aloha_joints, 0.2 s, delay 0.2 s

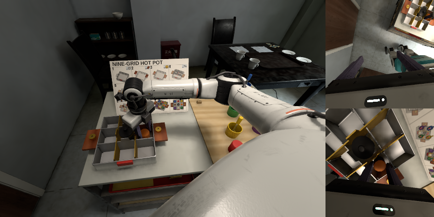R joints 67 36 -78 96 -112 92 39, 477 -176 62, 3 -5 -100, 32 -95 6, 47. L joints -1 130 40 100 -40 111 -145, 301 322 497, 0 0 -100, 0 -100 0, 128. Torso joints 399. Base. Head -34 45. Camera 137 -46 571, 59 -40 -70, -57 -82 0
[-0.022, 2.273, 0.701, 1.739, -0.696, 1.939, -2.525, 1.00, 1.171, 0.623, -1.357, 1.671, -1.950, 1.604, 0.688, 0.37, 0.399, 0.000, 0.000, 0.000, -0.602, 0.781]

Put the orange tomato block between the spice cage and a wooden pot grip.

[-0.023, 2.274, 0.701, 1.738, -0.695, 1.939, -2.526, 1.00, 1.170, 0.623, -1.358, 1.670, -1.951, 1.602, 0.688, 0.49, 0.399, 0.000, 0.000, 0.000, -0.600, 0.780]
